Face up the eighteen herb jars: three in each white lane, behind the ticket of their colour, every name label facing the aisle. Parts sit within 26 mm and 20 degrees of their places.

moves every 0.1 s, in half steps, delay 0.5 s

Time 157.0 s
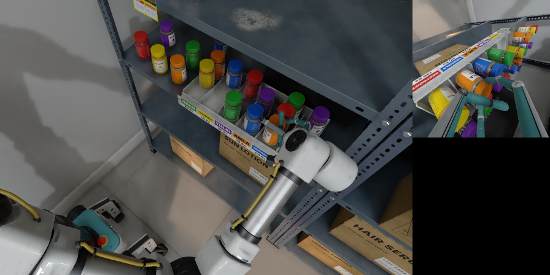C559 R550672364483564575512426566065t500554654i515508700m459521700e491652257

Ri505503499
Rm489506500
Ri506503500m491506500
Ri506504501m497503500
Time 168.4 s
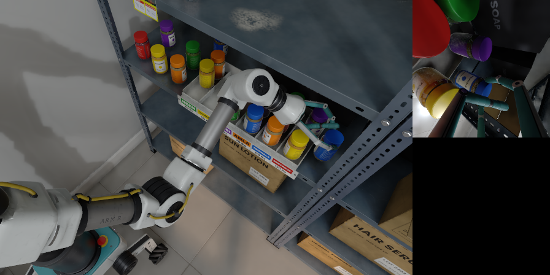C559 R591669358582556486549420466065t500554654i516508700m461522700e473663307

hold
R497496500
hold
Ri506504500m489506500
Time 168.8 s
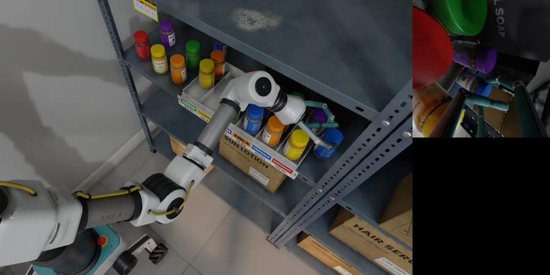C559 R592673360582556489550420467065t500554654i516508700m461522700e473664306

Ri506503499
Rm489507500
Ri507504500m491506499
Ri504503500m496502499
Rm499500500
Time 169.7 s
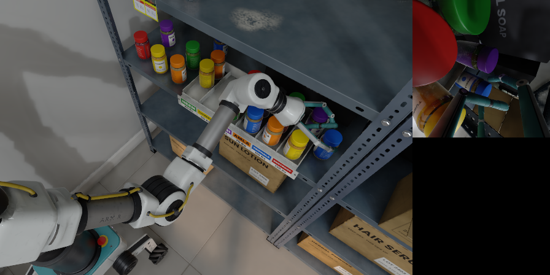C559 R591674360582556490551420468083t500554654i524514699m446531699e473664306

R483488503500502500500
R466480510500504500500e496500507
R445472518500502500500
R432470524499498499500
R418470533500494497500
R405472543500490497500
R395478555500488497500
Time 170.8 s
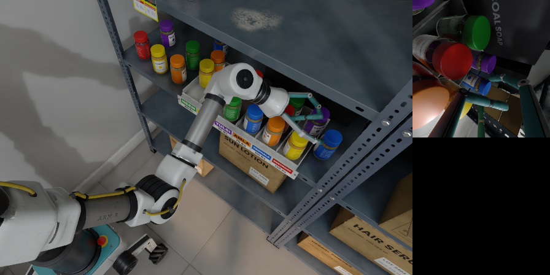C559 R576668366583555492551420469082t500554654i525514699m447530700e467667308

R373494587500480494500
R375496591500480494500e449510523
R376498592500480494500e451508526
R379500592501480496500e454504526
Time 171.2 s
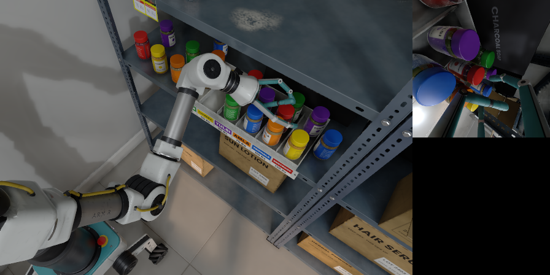C559 R557665379584554500552419473082t500554654i525514699m447530700e458671311

R380502591500480497500e452502529
R386502591501480496500e454498529
R392502588501480496500e457496529
R400504585501480496500e461494527
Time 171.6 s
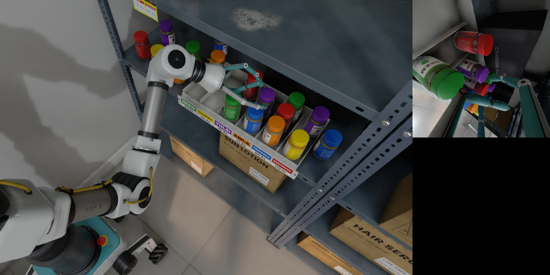C559 R535665395585551510552417480082t500554654i525514699m447530700e448673315

R407504577501482499500e464492527
R416504570501484499500e471492525
R430502561501486499500
R444502549501488499500
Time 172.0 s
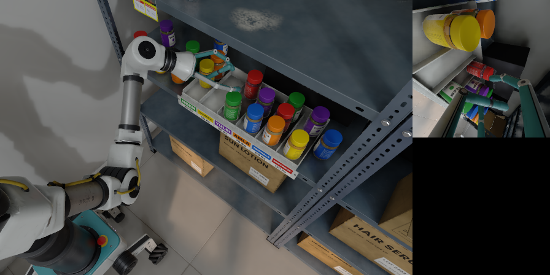C559 R516666412585549520552416486082t500554654i525514699m447530700e440673320

R459502536501492499500
R475500521
hold
R496498502
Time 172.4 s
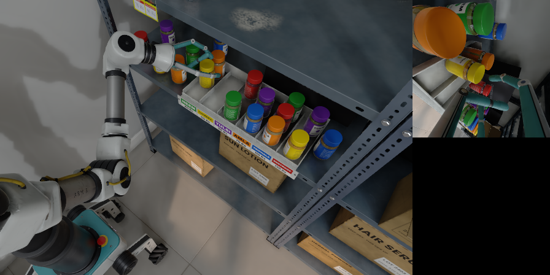C559 R501666425583548528552415490082t500554654i525514699m447530700e434672325

hold
hold
R503516500
R510534501499498499500
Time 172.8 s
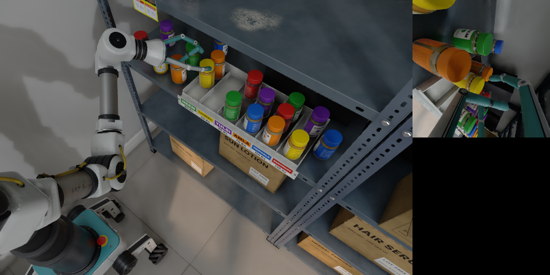C559 R496667430582547531552415492082t500554654i525514699m447530700e432671327

R511540500
R508528500
R501514501
R499504501
hold
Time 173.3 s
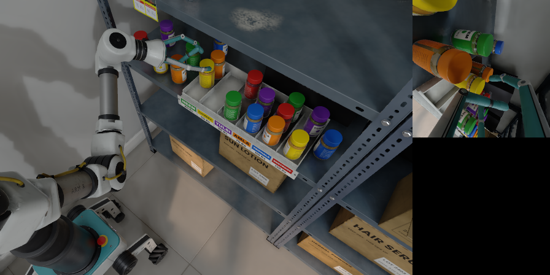C559 R497669431582547532552415492082t500554654i525514699m447530700e432672326

hold
Ri495497501m510495500
Rm511494500
Ri494497501m511494500
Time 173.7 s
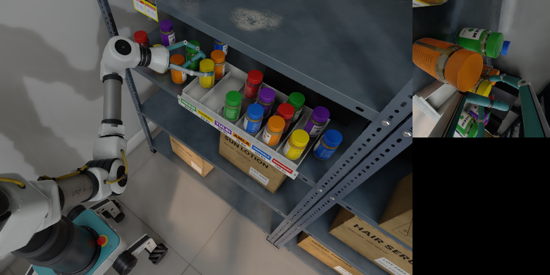C559 R498674431582547532552415493082t500554654i525514699m447530700e433673324

Ri493496500m510494500
Ri493496499m509495500
Rm510494499
Ri490496498m511494499
Ri489497497
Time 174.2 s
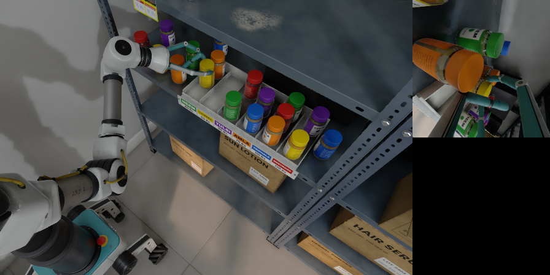C559 R498674431582547532552415493071t500554654i520511700m458524700e433673324

Ri487498496m511495498
Ri486500496m512495498
Ri485501496m512496498
Rm513497499
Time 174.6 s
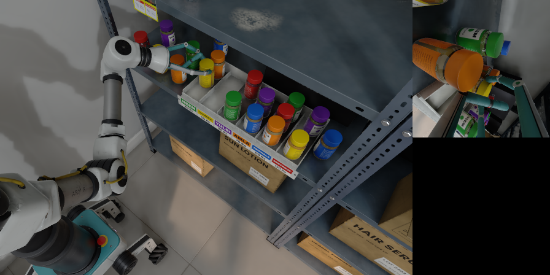C559 R498673431582547532552415493065t500554654i518508701m462521700e433673324

hold
R499496499
R499488499
R499478499
R497478500
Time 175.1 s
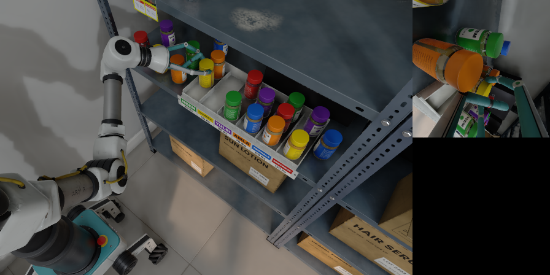C559 R498674431582547532552415493065t500554654i517509700m461522700e433673324

R497484500
R497492500
hold
hold
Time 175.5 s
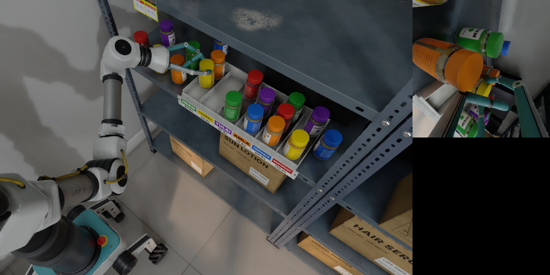C559 R498673431582547532552415493065t500554654i516508700m460523700e433673325

R495486493501492499500
R497476486500480500500
R495466479500468500500e531524449
R499464475500458500500
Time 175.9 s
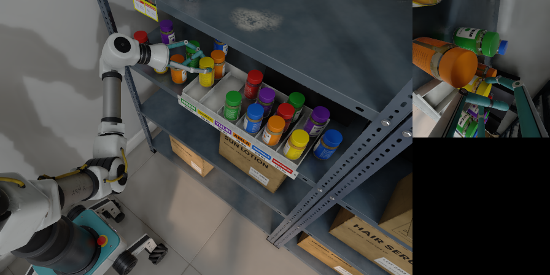C559 R498671431582547532552415493065t500554654i516508700m460523700e433672325

R506466470500448500500
R520468464500442500500
R538474456500436500500e598512386
R552480456501430499500e624496372
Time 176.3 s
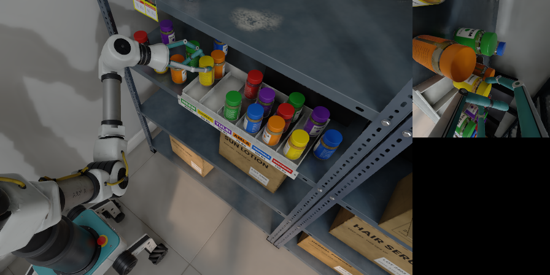C559 R498668429579547540552415497065t500554654i515508700m460523700e435675321

R568488456501426499500e648472361
R575494463501424499500
R575500472501426499500
R574504479500428500500
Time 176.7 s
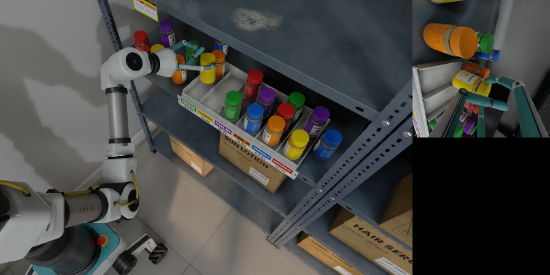C559 R500663425561547563551415515065t500554654i515508700m460523700e446679305

R572510487501430501500e633388424
R573516494500432503500e599404472
R567522505500434503500e562432527
R554526515501434501500e544444573
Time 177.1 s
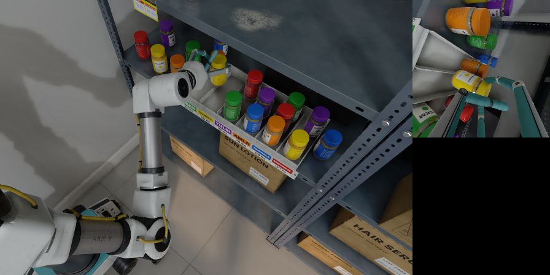C559 R510663420529547584538414535065t500554654i515508700m460523700e471672281

R538528521501436501500
R528526523503440500500
R519520520500448500500
R513514515499456499500
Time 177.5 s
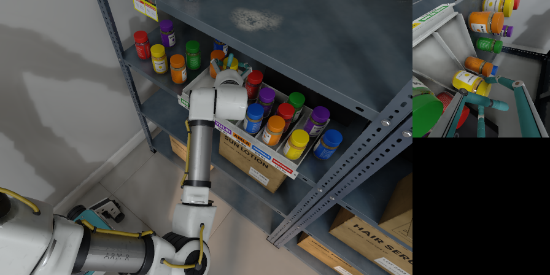C559 R520666419493547588522415547065t500554654i515508699m460523700e489656274

R506506508499468499500
R500502503499480499500
R497500500499488499500
hold
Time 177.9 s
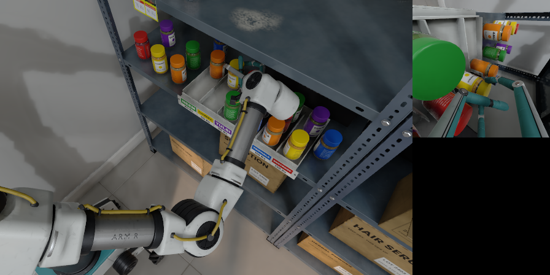C559 R525672422462546580504414551065t500554654i515508699m460523700e495646292

hold
hold
R497496497
hold
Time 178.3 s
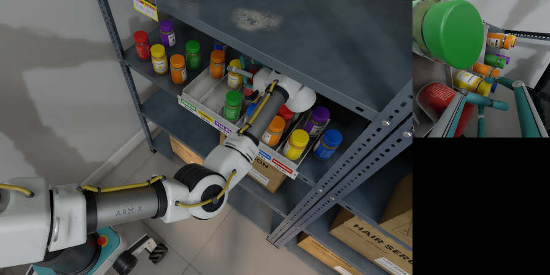C559 R526673423450546573496414552065t500554654i515508699m460523700e496638304

Ri505503499m489506500
hold
Ri504502499m489507500
Ri507504500m491506499
Ri506504501m497502499
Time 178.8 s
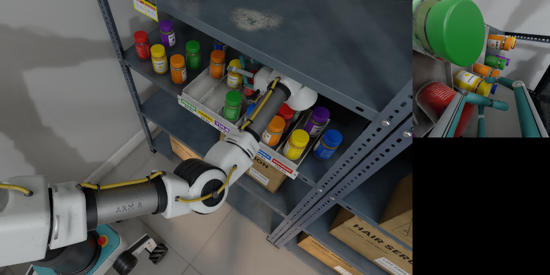C559 R526673423449547572495415552065t500554654i515508699m460523700e496637305

R496498499
Rm502499500
hold
hold
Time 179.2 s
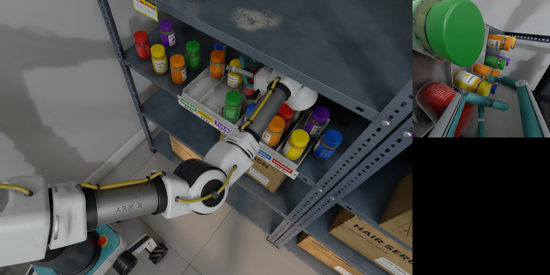C559 R526673423449547572495415552078t500554654i520511698m448530700e496637305

hold
R504492484504506501500
R509486470507512504500
R509480449509518505500
R502472439509522505500
R496470428507526504500
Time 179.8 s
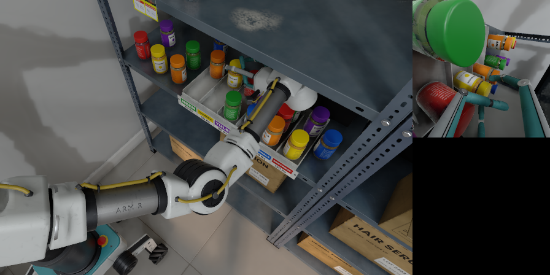C559 R526673423449547572495415552082t500554654i525514699m448530700e496637305

R493470422506532503500
R491476415501538501500
R491482413499542499500e483518345
R495488411496546499500
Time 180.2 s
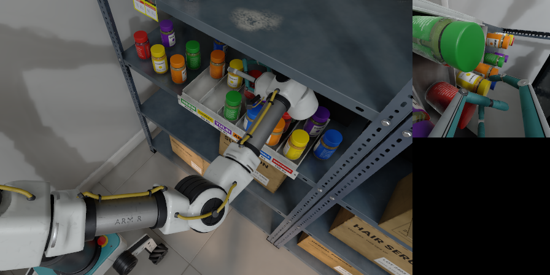C559 R528671417455543579502413549082t500554654i525514699m448530700e496644292

R499490412494550497500
R504494416493556499500
R511494420492560500500e452514404
R517496426490564502500e438542440
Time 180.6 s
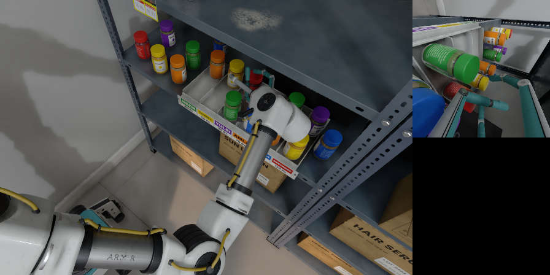C559 R529667403473542587513412546082t500554654i525514699m448530700e494650266

R530496430490570502500
R540496433489574503500
R549496436487576505500
R556496440489578506500
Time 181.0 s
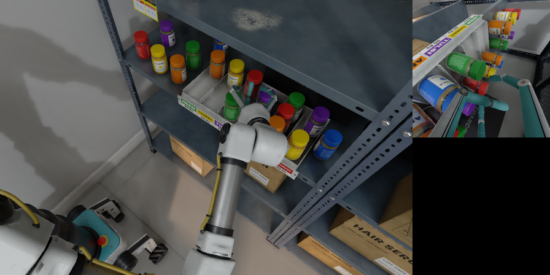C559 R532667388503546589527414544082t500554654i525514699m448530700e488650243

R560496444488576508500
R560496450489574509500
R562496454489570509500
R558496461492562509500
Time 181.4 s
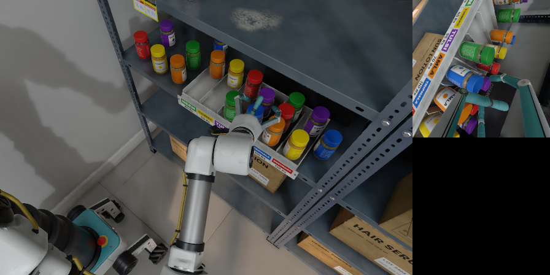C559 R540667375537552577545418534082t500554654i525514699m448530700e477661242

R553494467492554509500
R543494474495542509500
R532494480496532504500
R518496489497520503500
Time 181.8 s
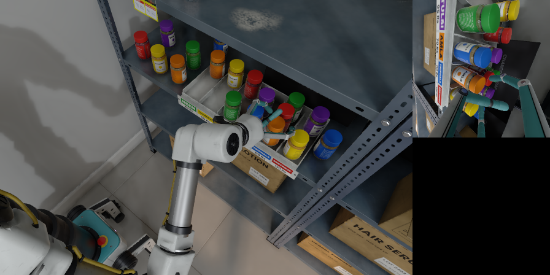C559 R553667364562559552561422516082t500554654i525514699m448530700e472669256

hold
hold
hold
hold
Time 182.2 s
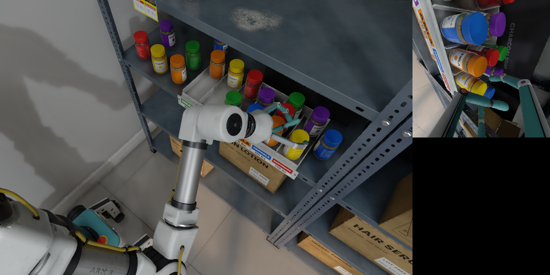C559 R562667357571564531567426501082t500554654i525514699m448530700e474670268

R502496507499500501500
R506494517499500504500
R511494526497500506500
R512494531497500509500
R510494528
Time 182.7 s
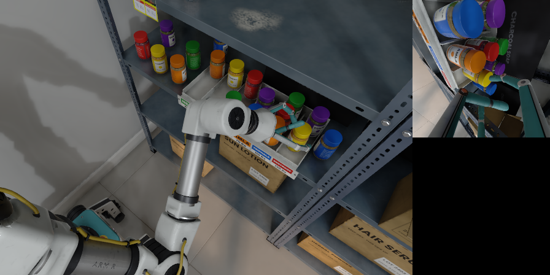C559 R563667357571564527567426498082t500554654i525514699m448530700e475669270

R507494522497498506500
R502496515
hold
hold
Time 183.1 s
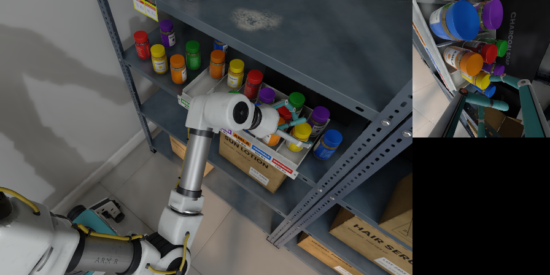C559 R565666360569567527570428499082t500554654i525514699m448530700e477668275

hold
R504516501500502500500
R509532503
R510538504
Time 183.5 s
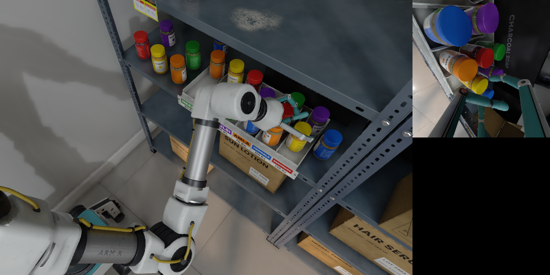C559 R566666363567569526572430500082t500554654i525514699m448530700e479666279

R506528503
hold
hold
hold
Ri494497501m509494500
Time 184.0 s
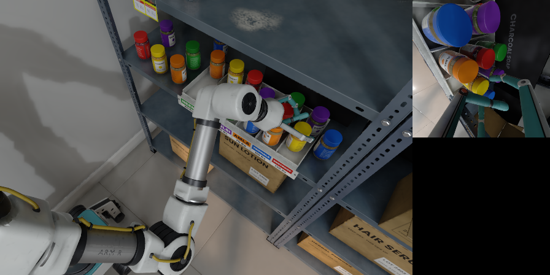C559 R567670364567569526572430500082t500554654i525514699m448530700e478667279

Rm511493500
Ri494496500m511493500
Ri493496499m510494499
Ri494496499m509495500
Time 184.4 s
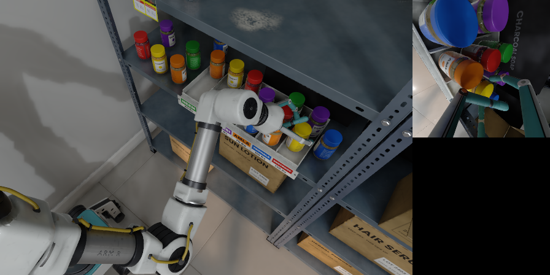C559 R568673364567569526572430500082t500554654i525514699m448530700e477667278

R497498500i494497499m510495499
Ri492497499m511495499
Ri491498499m512495499
Ri490499499
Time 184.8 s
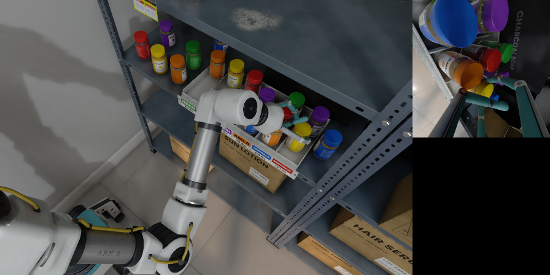C559 R568673364567569526572430500068t500554654i518510700m459523700e477667278

Ri488500497
Ri486500496m512496498
Ri485501496
hold
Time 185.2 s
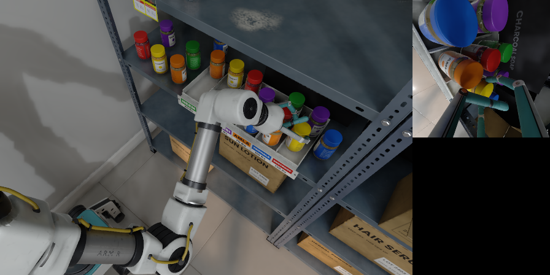C559 R568673364567569526572430500065t500554654i518508701m462522700e477667278

R499496499
R499486499e510492498
R499478499e513490501
R499478501
